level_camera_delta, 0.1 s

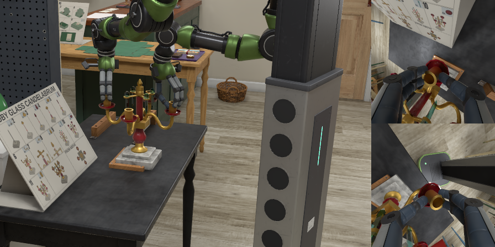R -28 527 1776, 30 92 -27, 71 -40 -58, 21, tips 0 -18 144, 12 19 146, -12 20 146. L -253 528 1831, 6 90 -43, -5 44 90, 20, tips 0 19 144, 12 -18 146, -12 -19 146. Base. Camera 1491, 1 32 95, 100 -3 0

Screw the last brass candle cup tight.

R502501501498570500485t500507498i500493498m500493498 L503500499502571499485t500492497i500507498m500507498 B500500500
